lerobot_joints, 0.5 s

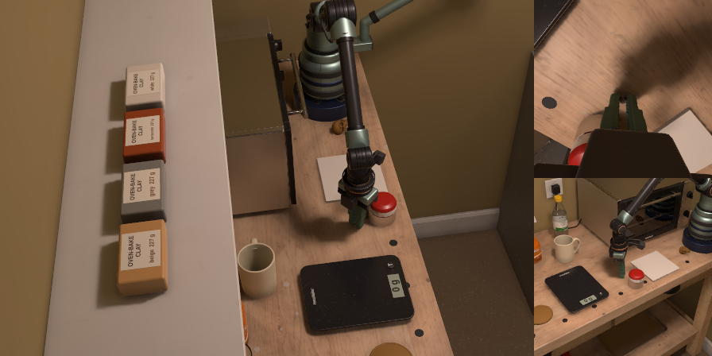R joints 0 51 83 54 48, 459 -3 19, -13 0 -99, -74 -66 10, 9. Camera 1616 -227 1358, -70 2 -71, 10 99 -8
{"j1.pos": 0.4, "j2.pos": 50.7, "j3.pos": 82.9, "j4.pos": 54.1, "j5.pos": 48.0, "grip.pos": 11}

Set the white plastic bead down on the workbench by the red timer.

{"j1.pos": 0.4, "j2.pos": 51.3, "j3.pos": 82.7, "j4.pos": 53.6, "j5.pos": 47.9, "grip.pos": 0}
